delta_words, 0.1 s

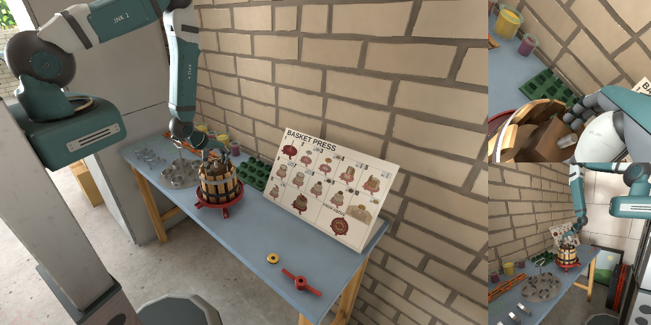R -142 537 810, 3 100 -3, 72 0 70, 60, tips 15 9 125, 24 84 125, 7 84 125. Base. Camera 1535, -4 55 84, 100 7 0

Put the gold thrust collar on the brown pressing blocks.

R up 22 away 1 tipaway 0 close 1t500500500i500500500m500500500 B500500500
